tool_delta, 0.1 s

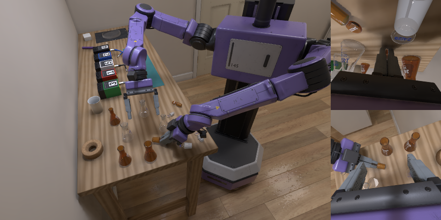R -108 497 504, 10 76 -64, -99 0 -16, 92. L -39 627 480, -63 76 13, -20 0 -98, 6. Camera 647, -4 69 72, 100 6 0

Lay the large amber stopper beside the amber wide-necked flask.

L502500501500500500494
